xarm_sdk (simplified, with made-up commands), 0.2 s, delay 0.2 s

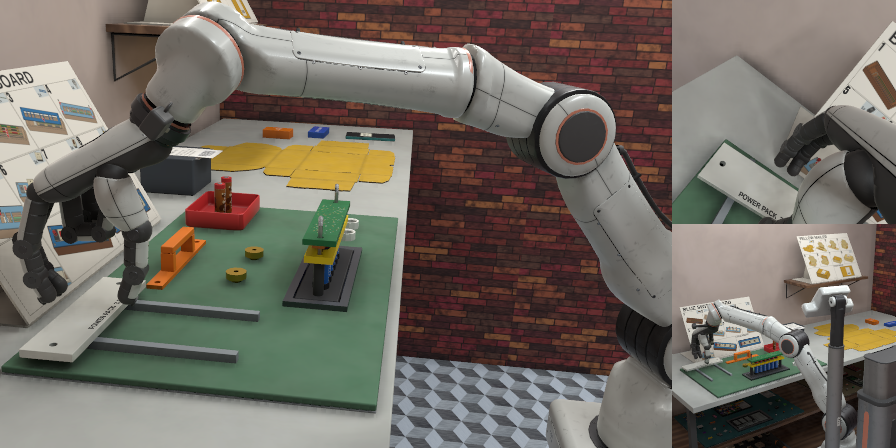R 784 229 61, 0 0 -100, 100 1 0, 66, tips 21 23 176, 34 110 178, 9 110 178, -14 57 94, -31 56 84. Base. Camera 439 895 368, 10 -95 -30, -99 -12 4
arm.set_servo_cartesian([783.6, 228.7, 60.9, 180.0, -0.3, 90.7])
arm.set_gripper_position(410)
arm.move_thumb(20.9, 23.0, 176.4)
arm.move_index(33.6, 110.1, 178.2)
arm.move_middle(9.0, 110.0, 177.9)
arm.move_ring(-13.9, 57.0, 93.8)
arm.move_little(-30.5, 55.5, 84.5)
base.move(0.0, 0.0, 0.0)

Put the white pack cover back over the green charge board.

arm.set_servo_cartesian([785.1, 227.7, 48.8, 180.0, -0.2, 90.7])
arm.set_gripper_position(412)
arm.move_thumb(21.0, 23.4, 176.4)
arm.move_index(33.6, 109.6, 178.1)
arm.move_middle(9.0, 109.4, 177.8)
arm.move_ring(-13.9, 57.0, 94.0)
arm.move_little(-29.7, 55.7, 84.0)
